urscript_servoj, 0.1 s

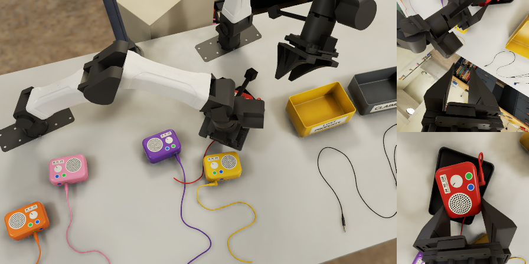R joints 54 53 55 64 74 108, 294 176 21, -15 26 -95, 79 61 4, 65. L joints -7 -3 84 74 56 -7, 361 243 248, 41 -52 -75, 25 85 -45, 36. Camera 746 -201 1041, -40 23 -89, 49 87 1
servoj([0.9498, 0.9232, 0.9682, 1.1250, 1.2942, 1.8803]) # right
rq_move(35) # right
servoj([-0.1155, -0.0488, 1.4729, 1.2870, 0.9729, -0.1295]) # left
rq_move(134) # left

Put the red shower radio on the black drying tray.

rq_move(69) # right
